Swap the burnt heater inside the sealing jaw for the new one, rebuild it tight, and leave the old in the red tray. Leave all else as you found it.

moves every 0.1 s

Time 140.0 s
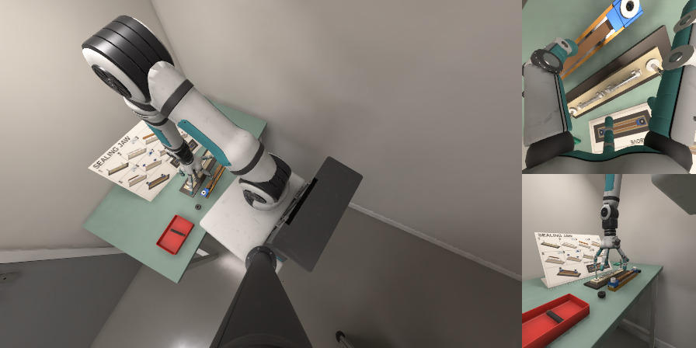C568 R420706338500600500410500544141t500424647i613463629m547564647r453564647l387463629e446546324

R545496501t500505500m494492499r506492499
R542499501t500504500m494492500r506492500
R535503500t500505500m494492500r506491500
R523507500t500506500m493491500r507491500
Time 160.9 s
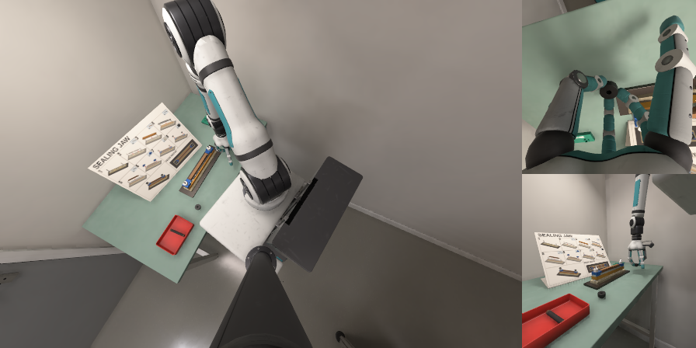C568 R450710376500600500400500495024t500480646i597468641m512516646r488516647l405469643e467551352

R480479498500448500500i496502503m494494496
R479480498500446500500i495502502
R479482499500446500500
R480483499500446500500i498500501l499500499
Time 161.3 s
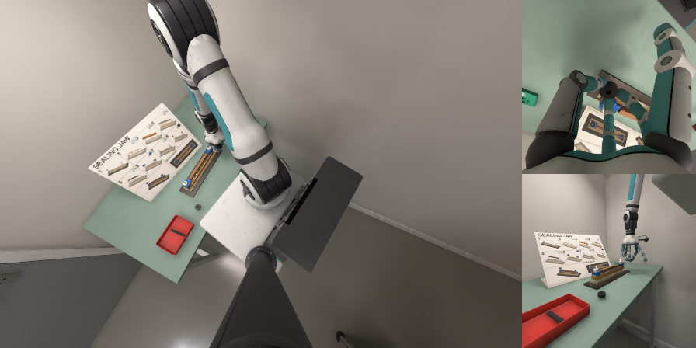C568 R441702376500600500433500425024t500481646i591470644m512516646r488516647l407470644e465546345

R480484498499446500500i497501501m495494496
R480486498499447500500
R479487499500447501500l502500501
R481490499500449501500
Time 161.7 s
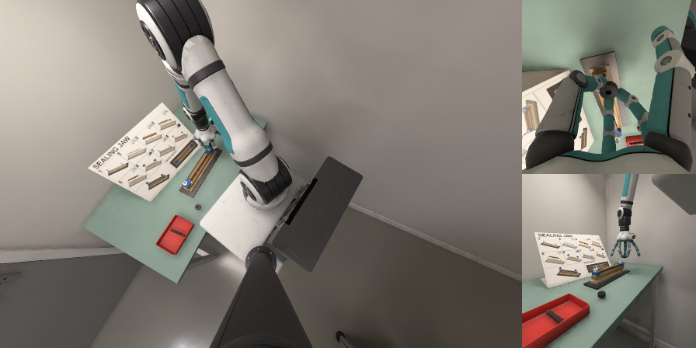C568 R432696375500600500506500400024t500480646i589471645m512516646r488516647l407470644e463543340

R483493499500454500500
R487498498500464500500
R492502499500476501500
R496503500500487501500
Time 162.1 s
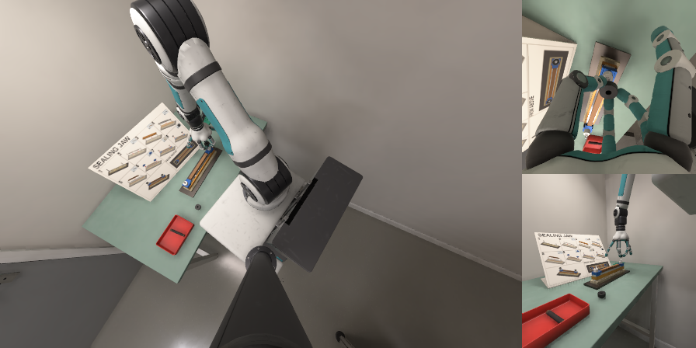C568 R427696375500600500550500414024t500480646i589471645m512516646r488516647l408470644e461544339

R499502500
R501500499500499500500
hold
R501499500
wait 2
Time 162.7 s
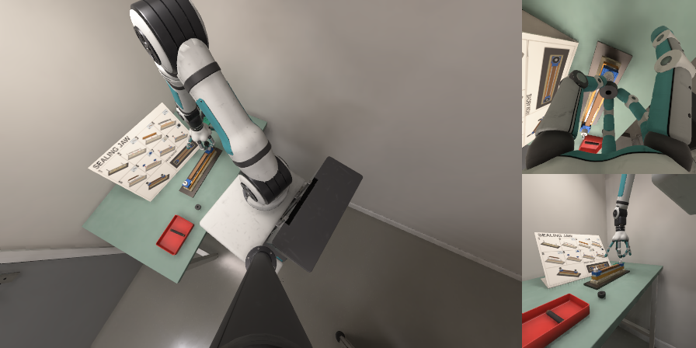C568 R427697375500600500552500415024t500480646i589471645m512516646r488516647l408470644e460544339

hold
Rt500509495m496494497r506493495
hold
R501500499
hold
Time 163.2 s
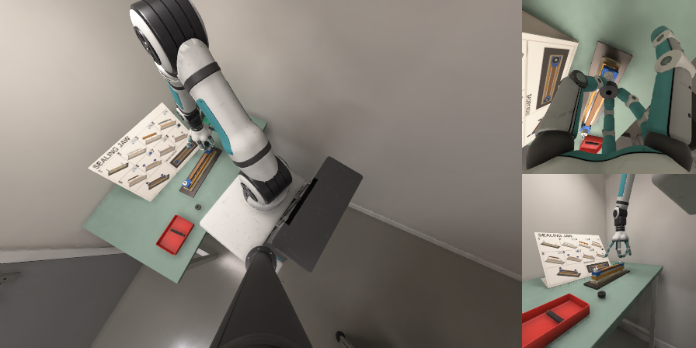C568 R427697375500600500552500415024t500481646i589471645m512516646r489516646l408470644e460545339

R501502500
R502504500
R502505500
R501504500
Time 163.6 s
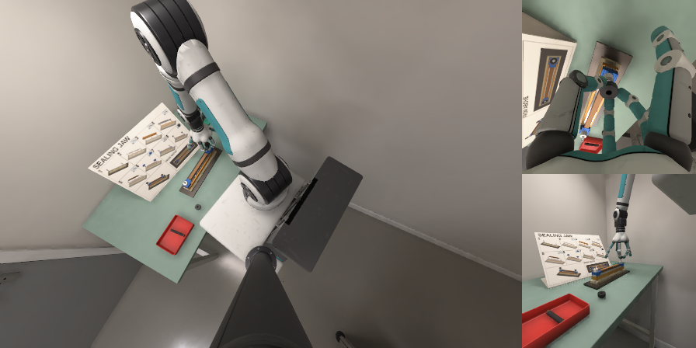C568 R427699375500600500552500415024t500481646i589471645m512516646r489516646l408470644e459546340

R500504500
R501504500
R501504500
R501503500
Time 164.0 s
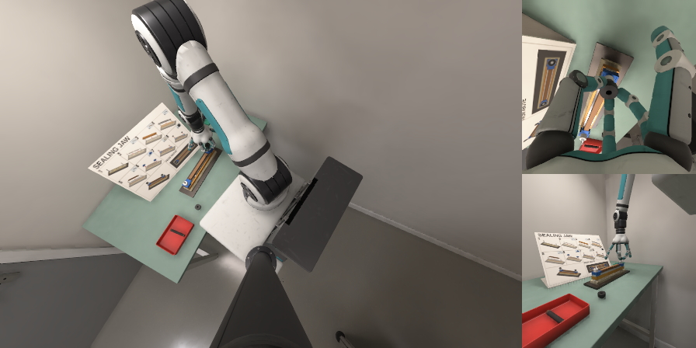C568 R427701375500600500552500415024t500481646i589471645m512516646r488516646l408470644e458547341

R501502499
hold
Rm494495497r505492496
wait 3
R501499500500501500500
R501499500500502500500
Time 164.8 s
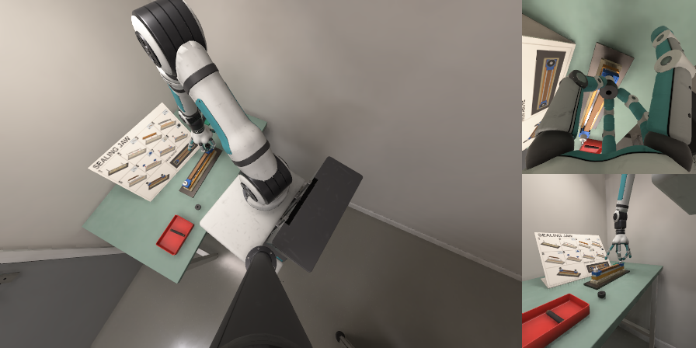C568 R427701375500600500552500414024t500481646i589471645m512516647r488516646l408470644e458547341

R501499500500504500500
R501500500500508500500
R501500500500516500500
R501499500500531500500
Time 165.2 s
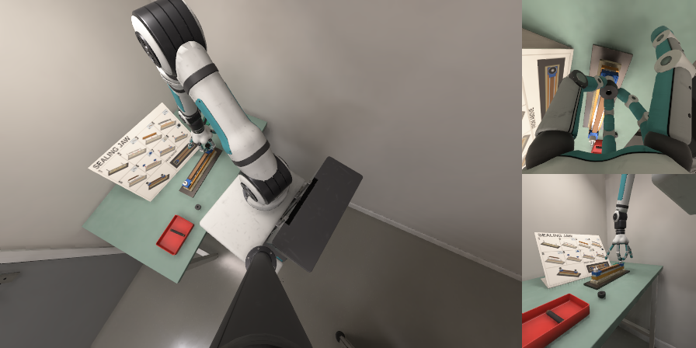C568 R427701375500600500535500406024t500481646i589471645m512516647r488516646l408470644e458548341

R501499500500545500500
R501500500500551500500
R501500499500553500500
R501499499500553500500
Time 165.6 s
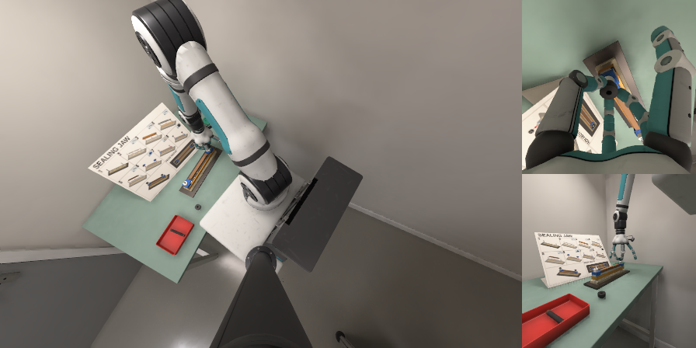C568 R427701375500600500462500408024t500481646i589471645m512516647r488516646l408470644e458548342

R501499500500553500500
R501500500501553500500
R501499500501553500500
R501499500500553500500
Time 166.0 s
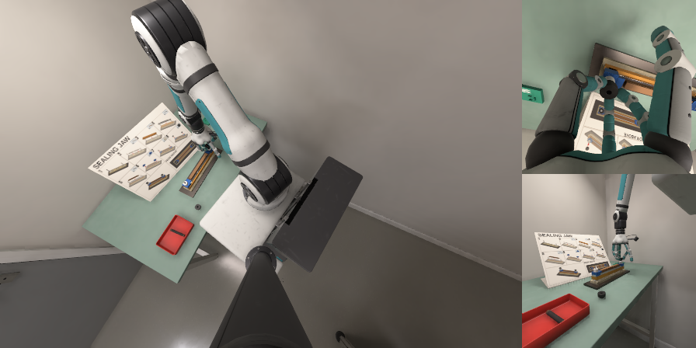C568 R427701375500600500408500461024t500481646i589471645m512516647r488517646l408470644e458547341

R501500500500553500500
R501499500500553500500
R501499500500553500500
R501500500500553500500
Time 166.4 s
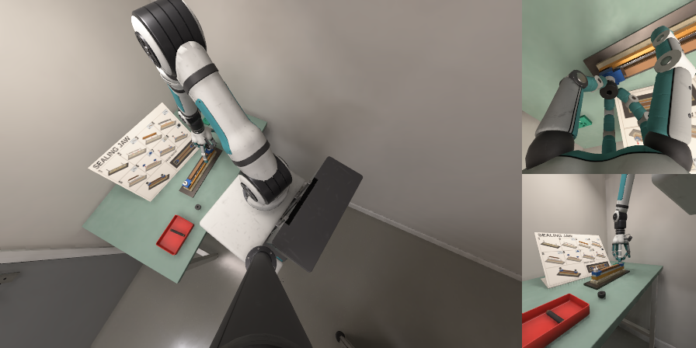C568 R427701375500600500407500537024t500481646i589471645m512516647r488516646l408470644e458548341

R501499500500553500500
R501499500500553500500
R501500500500554500500
R501499500500554500500
